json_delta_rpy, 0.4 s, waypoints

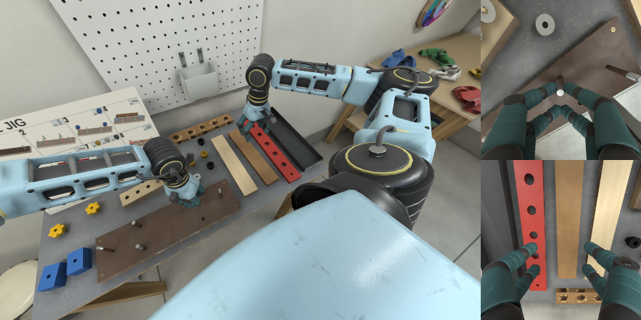R 412 -373 121, 0 0 -100, 16 99 0, 63, tips 19 -40 131, 19 40 131, -19 40 131, -19 -39 131. L 359 -60 75, 0 0 -100, -77 -64 0, 7, tips 19 11 131, 19 -12 130, -19 -6 130, -19 6 130. Base. Camera 108 -48 577, 43 -37 -82, -64 -76 0

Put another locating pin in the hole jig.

{"right": {"position": {"x": -0.1, "y": -0.3, "z": -0.1}, "thumb": {"thumb_x": 0.0, "thumb_y": -0.2, "thumb_z": 0.0}, "index": {"index_x": 0.0, "index_y": 0.4, "index_z": 0.0}, "middle": {"middle_x": 0.0, "middle_y": 0.4, "middle_z": 0.0}, "ring": {"ring_x": 0.0, "ring_y": -0.4, "ring_z": 0.0}}, "left": {"position": {"x": -0.4, "y": 0.2, "z": -10.9}, "grip": 0.00, "thumb": {"thumb_x": 0.0, "thumb_y": -7.2, "thumb_z": -2.6}, "index": {"index_x": 0.0, "index_y": 11.0, "index_z": -4.9}, "middle": {"middle_x": 0.0, "middle_y": 8.6, "middle_z": -4.2}, "ring": {"ring_x": 0.0, "ring_y": -8.6, "ring_z": -4.2}}, "base": {"forward": 0.1, "left": 0.0, "turn_left": 0.0}}
